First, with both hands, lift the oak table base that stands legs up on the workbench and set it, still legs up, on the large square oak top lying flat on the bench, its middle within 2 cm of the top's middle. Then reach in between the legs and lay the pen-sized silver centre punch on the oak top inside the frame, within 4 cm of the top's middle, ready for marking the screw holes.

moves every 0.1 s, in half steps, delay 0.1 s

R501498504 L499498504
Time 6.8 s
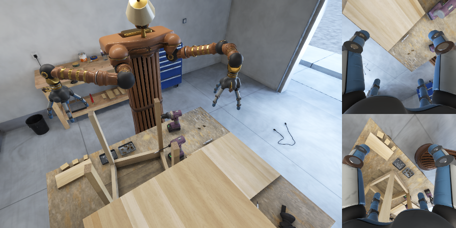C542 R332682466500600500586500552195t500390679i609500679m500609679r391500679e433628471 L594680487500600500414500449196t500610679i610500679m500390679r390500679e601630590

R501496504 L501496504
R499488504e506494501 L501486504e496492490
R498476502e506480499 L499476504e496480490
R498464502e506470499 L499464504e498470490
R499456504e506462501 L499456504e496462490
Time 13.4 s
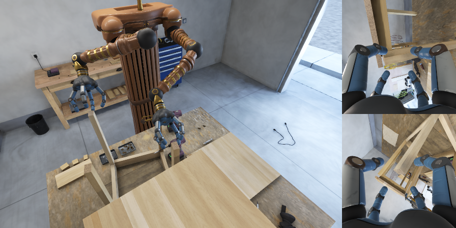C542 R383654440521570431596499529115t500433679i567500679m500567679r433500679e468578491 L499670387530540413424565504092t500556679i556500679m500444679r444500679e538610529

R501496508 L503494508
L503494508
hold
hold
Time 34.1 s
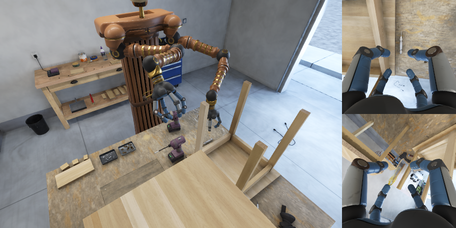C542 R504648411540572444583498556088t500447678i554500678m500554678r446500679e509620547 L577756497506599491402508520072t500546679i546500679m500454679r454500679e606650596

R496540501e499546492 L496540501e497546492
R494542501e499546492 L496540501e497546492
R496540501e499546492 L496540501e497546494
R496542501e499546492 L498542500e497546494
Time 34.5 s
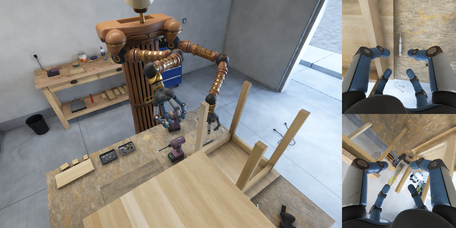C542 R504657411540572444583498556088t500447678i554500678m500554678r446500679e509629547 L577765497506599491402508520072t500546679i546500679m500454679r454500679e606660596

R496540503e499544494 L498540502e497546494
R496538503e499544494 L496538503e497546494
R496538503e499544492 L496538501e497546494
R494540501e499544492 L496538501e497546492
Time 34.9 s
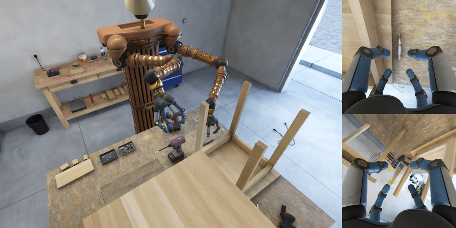C542 R504666411540572444583498556088t500447678i554500678m500554678r446500679e509639547 L577774497506599491402508520072t500546679i546500679m500454679r454500679e606669596

R494538501e499544492 L496536501e497544494
R496530501e499538492 L498528500e497538494
R496518501e499526492 L498518500e499528496
hold
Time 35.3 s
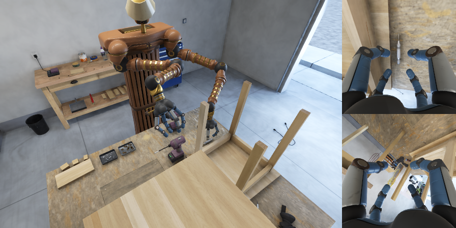C542 R504675411540572444583498556088t500447678i554500678m500554678r446500679e509647547 L577782497506599491402508520072t500546679i546500679m500454679r454500679e606678596

hold
hold
hold
hold
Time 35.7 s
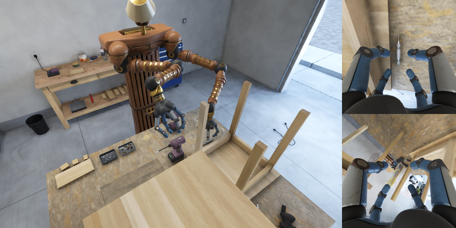C542 R503675411540572444583498556088t500447678i554500678m500554678r446500679e509648547 L577783497506599491402508520072t500546679i546500679m500454679r454500679e606679597

L500506500t500497500i497500500m500504500r503500500
L502514500t500491500i492500500m500509500r509500500
L504520499502500502500t500488500i489500500m500512500r512500500
L506522499t500488500i489500500m500513500r512500500
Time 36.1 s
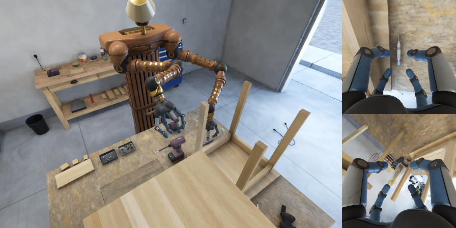C542 R504675411540572444583498556088t500447678i554500678m500554678r446500679e509648547 L577785497506599491402508520065t500542679i544500679m500458679r457500679e606680596

L506526499500498500500i488500500m500507500r511500500
L506528499t500495500i495500500m500506500r506500500
L502528500t500496500i495500500m500504500r505500500
L500526500t500497499i496500498m500506498r505500498
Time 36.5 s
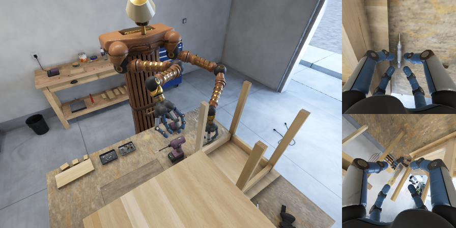C542 R504675411540572444583498556088t500447678i554500678m500554678r446500679e509648547 L579791496505600492402507519042t500530679i531500679m500469679r470500679e605683595

L498526500t500491496i487500494m500514494r513500494
L498522500t500499499i498500499m500503499r503500499
L498518500t500502501i502500502m500497502r497500502
L498516500
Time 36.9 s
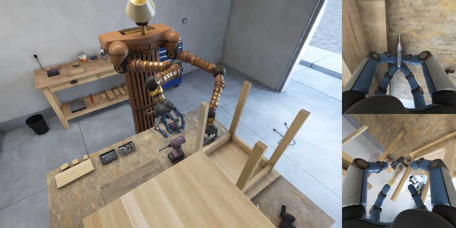C542 R504675411540572444583498556088t500447678i554500678m500554678r446500679e509648547 L580797496505600492402507519025t500524676i523500675m500479676r479500676e604686595

L498514500
L498510500
L496512501
L496516503i504499502m500499500
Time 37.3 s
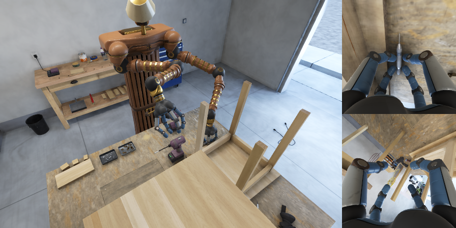C542 R503675412540572443583498556088t500447678i554500678m500554678r446500679e509648547 L580800496505599491402507519035t500528678i525501677m500473679r473500679e603688594

L497514505505498503500i505498502m500498500
L495514507509498505500t500501501i506498503r498501501
L492514511513500506500
R498500500 L490516514515500508500t500502501i506499503
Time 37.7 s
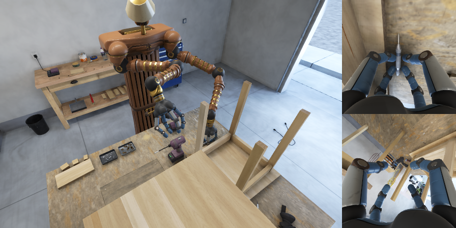C542 R503675411540572443583498556088t500447678i554500678m500554678r446500679e509649547 L579800497503600494402504519035t500527678i525500678m500472679r474499678e602688593

L494514511513500506500r497501501
Lt500504502r495502502
Lt500503502i505499502m499500501
Li505499502r496501502
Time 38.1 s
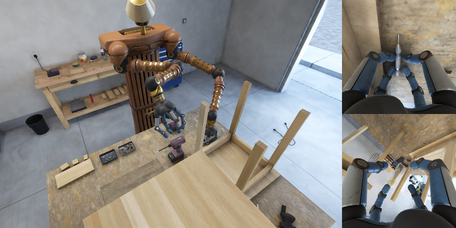C542 R503676411540572444583498556088t500447678i554500678m500554678r446500679e509649547 L578800498500600499402500520036t500527678i527500679m501472678r474500678e602688592

Lt500499501i500499501m499502500r500500501
Lt500496500i496500500m499505500r503500500
L497512505t500495500i495500500r504500500
L497510505t500495500i494501500m500505500r505500500
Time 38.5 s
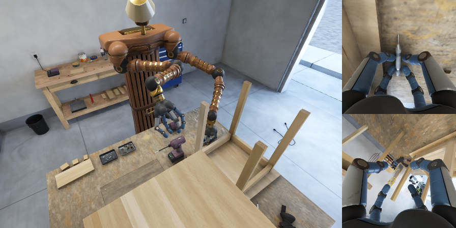C542 R503675412540572443583498556088t500447678i554500678m500554678r446500679e509649547 L578800498500600500402500520029t500524679i525499679m500475679r475500678e602688592

L497508505t500501500i495501500m500504500r504500500
Lt500501500i495501500m500499500r504500500
Li500501500m500499500r502500500
Lt500494498i494500497m500506497r506500497
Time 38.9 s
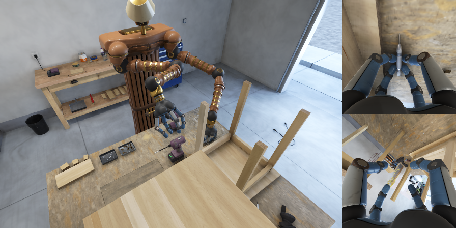C542 R504676411540572444583498556088t500447678i554500678m500554678r446500679e509649547 L578800498500600500402500519028t500524679i522500679m500477679r478500679e602688592

Lt500490495i487500493m500514493r512500493
Lt500487494i482500490m500518491r517500490
Li483502491m498515493r514498492
L499502504i486504492m496512494r511497494
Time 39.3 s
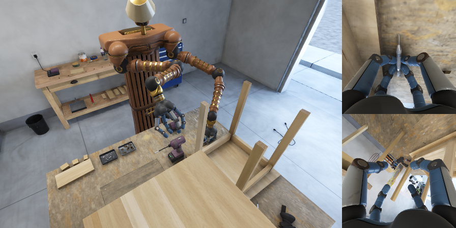C542 R503676411540572444583498556088t500447678i554500678m500554678r446500679e509649547 L578801498499600500402499519017t500519677i518497677m503482676r484503675e601689592

L499490504i487506493m495511494r509495495
L498474502i488507493m494511494
L500452498
L499436496i489509494r509494495e509474503
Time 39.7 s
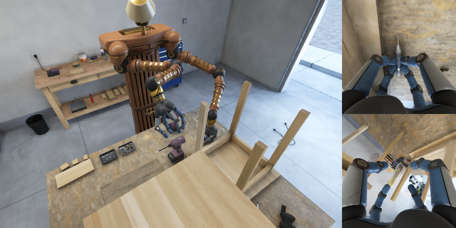C542 R504676411540572444583498556088t500447678i554500678m500554678r446500679e509649547 L578797499500600500402500519013t500517677i516496676m503484675r485503675e602687592

L504422487498500498500e508470499
L509418478495500497500i489510494m494509495r509493495
L518418461493500495500
L524426448493500495500i489511494m493509495r509492495
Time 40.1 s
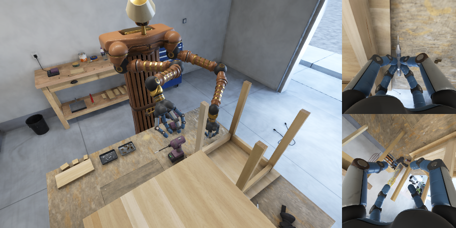C542 R503675412540572443583498556088t500447679i554500678m500554678r446500679e509648547 L580781495501600497402502520013t500517676i516497676m503484675r485503675e605679593

L534442432491502493500
L538460421487502492500
L541478416484502490500i489512493r509491495
L543490414484502490500
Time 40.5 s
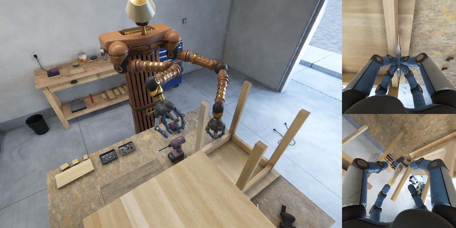C542 R504676411540572444583498556088t500447678i554500678m500554678r446500679e509649547 L589770478506599490402508520013t500517676i516497676m503484675r485503675e603672586

L543498414484500488500m492509495r509490495
L543504414482500489500
L543510414482502487500
L543516416482502487500m491509495r509489495
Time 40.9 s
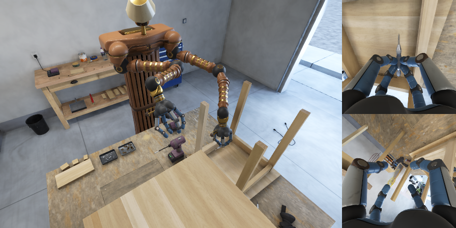C542 R504676411540572444583498556088t500447678i554500678m500554678r446500679e509649547 L599770459513597479403517519013t500517676i516497676m503484676r485502675e597673576

L538526423482500487500
L536538431482500489500
L528550445484502490500
L522554458486500490500t501493495m490510494
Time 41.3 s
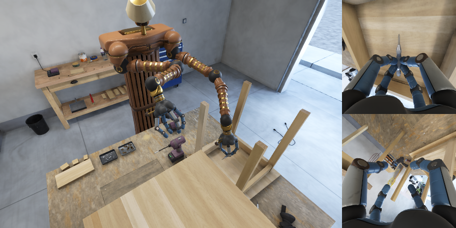C542 R503676411540572444583498556088t500447678i554500678m500554678r446500679e509649547 L608777442520593468405526517013t500517676i516497676m503484676r485502676e588679566

L514554471491500491500
L507550483493500493500
L505542491t501493496m489510494
L501534496495500497500
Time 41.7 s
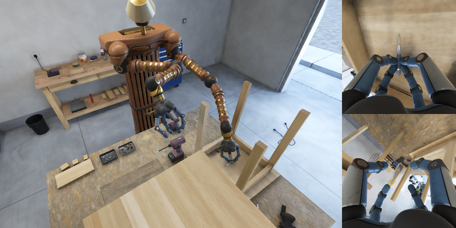C542 R504676411540572444583498556088t500447678i554500678m500554678r446500679e509649547 L612789435523590463406531516013t500516675i516497676m503484676r485502676e580687559

L500524498
L496516503
L496504503
hold
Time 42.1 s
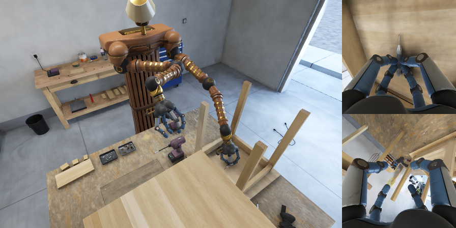C542 R504676411540572444583498556088t500447678i554500678m500554678r446500679e509649547 L613794434524589462406532515013t500516675i516497676m502484676r484502676e576692557

L496498503t501494497m488510494r510489494
hold
Lt501495498i492504495m496508496r508492495
Lt500499499i497503498m497503498r503497498
L496496503t500501500i501500500m500499500r499500500
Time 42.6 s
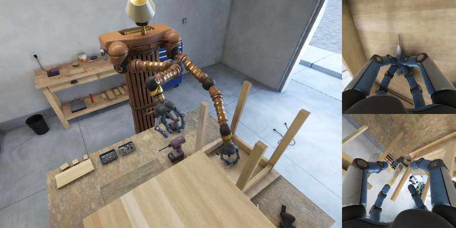C542 R503675411540572444583498556088t500447678i554500678m500554678r446500679e509649547 L613794434524589462407532515013t500516675i516497676m502483676r484502676e576692557

L496494503t500502500i501501500m500499500
Lt500503500i502501500m500498500r498500500
L496494503t500503500i503500500m500497500r497500500
L497490505t500507501i508501501m499493501r492499501
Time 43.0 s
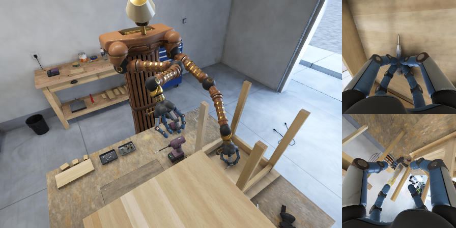C542 R504676411540572444583498556088t500447678i554500678m500554678r446500679e509649547 L613794434524589462407532515016t500518675i517497676m503482676r483502676e576692557

L493480507t500509503i511502502m499491502r490499502
L491468509t500508503i510502502m498491502r490498502
L490454514t500506502r493499502
L485442521i503501501m499496501r496499501
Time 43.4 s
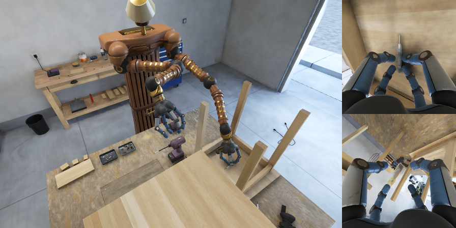C542 R504676411540572444583498556088t500447678i554500678m500554678r446500679e509648547 L612789435525589462407532515036t500528678i528499678m501472678r473501678e581687561

L479430534502502502500i502501501e542468534
L471424547
L465426556505502503500t500501500
L460430563505502505500
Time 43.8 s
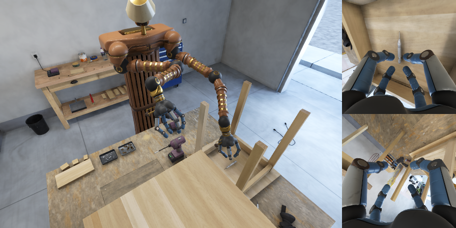C542 R504676411540572444583498556088t500447678i554500678m500554678r446500679e509648547 L608774443524589462407532516040t500530678i530500679m501470678r470500678e593678572

L457436570505502505500
L457442574507504505500
L455446574507504505500
L453448574505502505500
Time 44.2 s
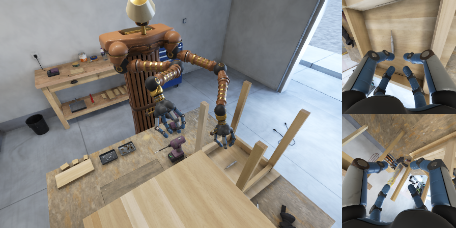C542 R504676411540572444583498556088t500447678i554500678m500554678r446500679e509648547 L600762457521591464406530519041t500531678i530500679m501470678r470500678e601670582

L452450577507502505500
L452452579507502505500e521476545
L452452577505502505500
L453454574505502505500
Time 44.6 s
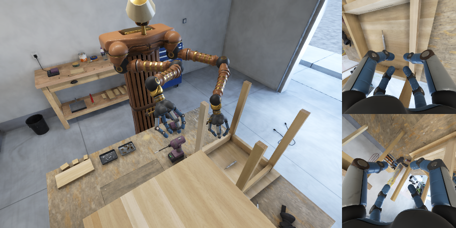C542 R504676411540572444583498556088t500447678i554500678m500554678r446500679e509648547 L589750475518592466406526521041t500531678i530500679m501470678r470500678e609661598

L458458568507502503500
L461460561
L468464550
L472468541502502502500
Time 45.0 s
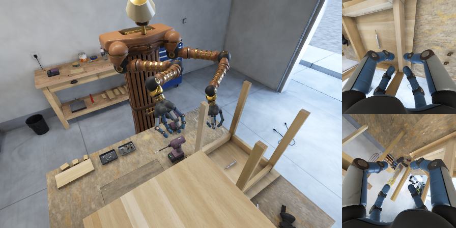C542 R504675412540572444583498556088t500447678i554500678m500554678r446500679e509648547 L582743488516593468406524523041t500531678i530500679m501470678r470500678e611655604

L477476534
L482480525502500502500
L490488512
hold
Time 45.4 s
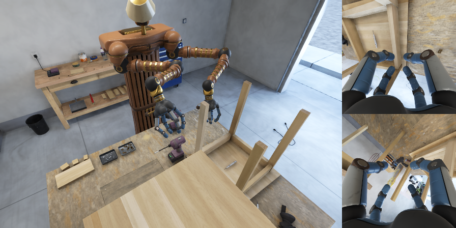C542 R504676411540572444583498556088t500447678i554500678m500554678r446500679e509648547 L577737496515594468406524524041t500531678i530500679m501470678r470500678e612651610

L496498501
hold
hold
hold
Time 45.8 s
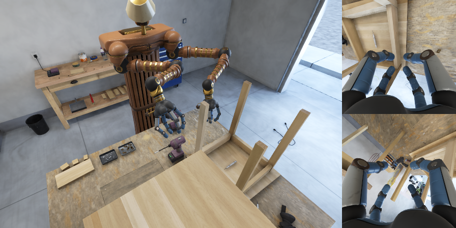C542 R504676411540572444583498556088t500447678i554500678m500554678r446500679e509648547 L577737496515594469406523524041t500531678i530500679m501470678r470500678e612651610

hold
hold
hold
hold
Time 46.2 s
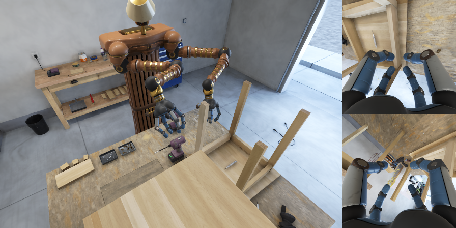C542 R504676412540572444583498556088t500447678i554500678m500554678r446500679e509648547 L577737496515594469406523524041t500531678i530500679m501470678r470500678e612651610

hold
hold
hold
hold
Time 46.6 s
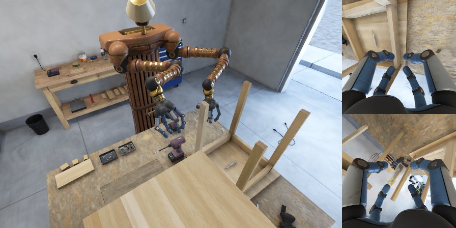C542 R504676411540572444583498556088t500447678i554500678m500554678r446500679e509648547 L577737496515594469406523524041t500531678i530500679m501470678r470500678e612651610

done
